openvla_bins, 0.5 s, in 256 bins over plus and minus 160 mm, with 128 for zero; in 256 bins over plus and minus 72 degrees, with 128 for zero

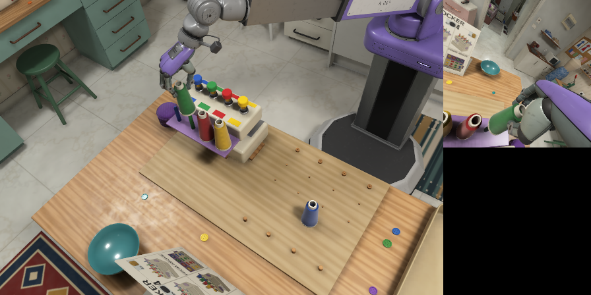R -112 -164 989, 12 57 81, -89 42 -17, 28, tips 14 28 122, 23 71 122, 5 70 124, -8 29 64, -17 31 57. Base. Camera 1037, -11 -57 -81

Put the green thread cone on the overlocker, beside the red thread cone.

129 131 132 128 128 128 35 128 128 128 128 128 128 128 128 128 128 128 128 128 128 128 128 128 128
